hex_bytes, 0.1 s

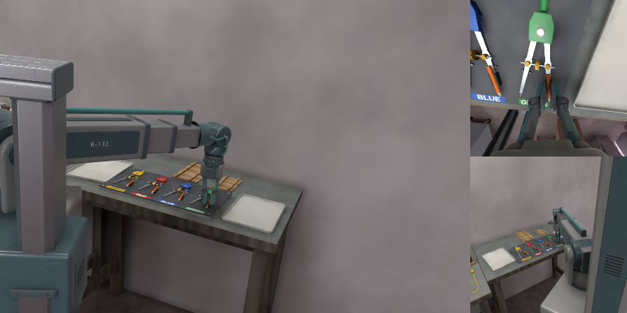R -14 567 1241, 0 100 0, 99 0 -12, 11. Base. Camera 607, 4 31 95, 99 -13 0

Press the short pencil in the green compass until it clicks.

8008007FA800800800C9B800800800
